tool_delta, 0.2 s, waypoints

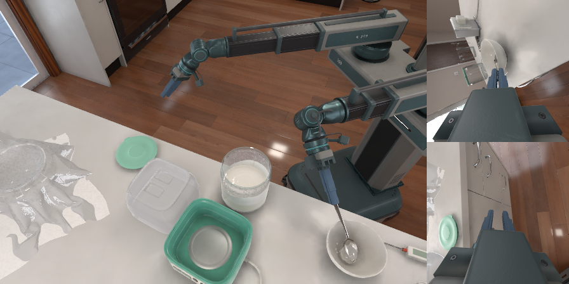R -229 810 908, -63 77 -10, 52 52 68, 20. L 302 752 384, 24 53 -82, -14 85 51, 3. Camera 1763, -3 78 62, 100 4 0

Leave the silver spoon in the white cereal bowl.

R500500500500500500500 L500500500499500500521
